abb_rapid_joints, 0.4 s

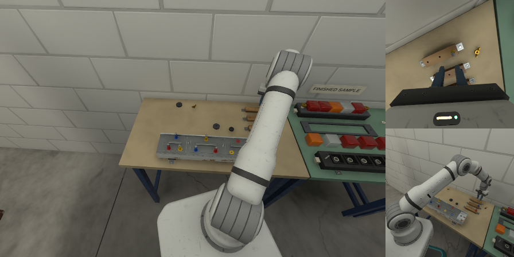R joints 42 56 68 0 57 -3, 565 -454 84, -1 1 -100, -62 -78 0, 26. Torso joints 572. Base. Head -15 52. Camera -3 130 747, 60 -16 -78, -27 -96 0
MoveAbsJ [41.9,56.2,67.7,-0.1,56.6,-3.5], vmax, fine, tool0;
g_MoveTo 25.5;
Set_torso [571.8];
Set_base [0.0,0.0,0.0];
Set_head [-15.4,51.6];

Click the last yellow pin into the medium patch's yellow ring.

MoveAbsJ [42.9,62.2,57.0,0.1,60.9,-3.6], vmax, fine, tool0;
Set_base [0.1,0.0,0.0];
Set_head [-15.3,51.6];
